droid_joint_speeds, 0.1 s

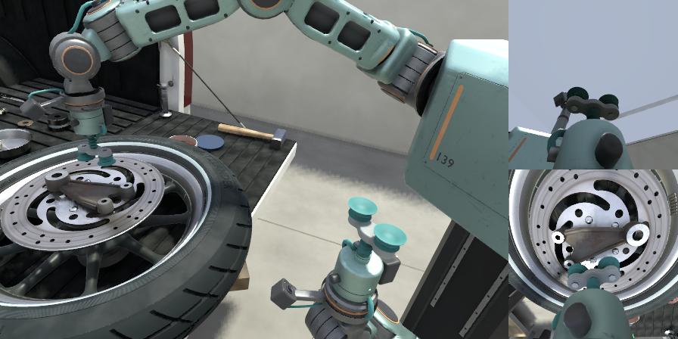R joints 118 10 -13 57 -25 -62 141, 682 -364 235, -3 8 -100, 71 -70 -8, 40. L joints 26 12 116 104 -63 -58 4, 413 63 365, 0 -1 100, 9 100 1, 40. Torso joints 715. Camera 667 258 592, -39 -75 -53, -91 41 9

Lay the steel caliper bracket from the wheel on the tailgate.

[-0.31, 0.00, 0.16, -0.31, 0.15, -0.01, 0.05, 0.00, 0.00, 0.02, -0.02, 0.04, 0.00, 0.00, -0.03, 0.00, 0.000]
